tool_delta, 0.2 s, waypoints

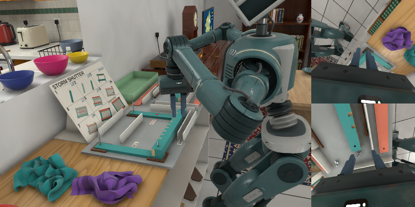R 116 505 1415, 0 100 0, 93 0 -37, 50. L 53 362 775, 0 100 0, -100 0 -8, 18. Base. Camera 616, -2 39 92, 100 5 0

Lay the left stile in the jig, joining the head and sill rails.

R555491506500501500500 L500500500500500500500
